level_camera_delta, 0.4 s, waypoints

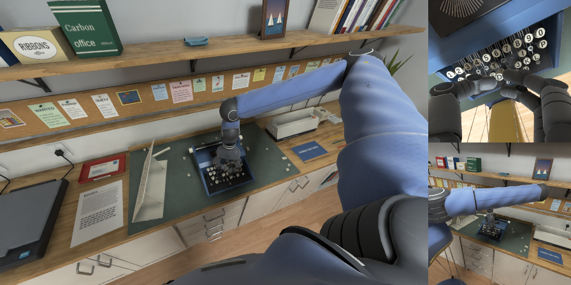R 66 674 469, 0 100 0, 99 0 -14, 7, tips 0 -17 159, 15 14 161, -15 12 160. Base. Head -20 45. Camera 798, 0 71 70, 100 0 0

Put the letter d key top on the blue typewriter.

R465534478500473501498t500502500i500498499m500500500 E500500
